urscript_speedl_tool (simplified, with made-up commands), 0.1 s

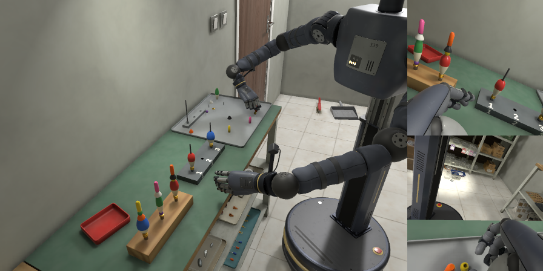R 227 719 1361, 21 97 8, 47 -3 -88, 11, tips 17 28 106, 18 65 107, 6 43 74, -10 40 66, -21 39 60. L 72 644 763, -9 54 84, 100 4 8, 96, tips 15 12 123, 21 -106 124, 4 -106 125, -12 -107 122, -28 -104 102. Base. Camera 755, -3 54 84, 100 5 0

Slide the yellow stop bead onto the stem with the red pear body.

right: speedl(in_tool([0.001, -0.003, 0.060, 0.00, 0.00, 0.00]), a=5)
right: rq_move(225)
right: set_thumb([0.000, 0.000, 0.000])
right: set_index([0.000, 0.000, 0.000])
right: set_middle([0.000, 0.000, 0.000])
right: set_ring([0.000, 0.000, 0.000])
right: set_little([0.000, 0.000, 0.000])
left: speedl(in_tool([0.000, 0.000, 0.000, 0.00, 0.00, 0.00]), a=5)
left: rq_move(0)
left: set_thumb([0.000, 0.000, 0.000])
left: set_index([0.000, 0.000, 0.000])
left: set_middle([0.000, 0.000, 0.000])
left: set_ring([0.000, 0.000, 0.000])
left: set_little([0.000, 0.000, 0.000])
set_base([0.000, 0.000, 0.00])
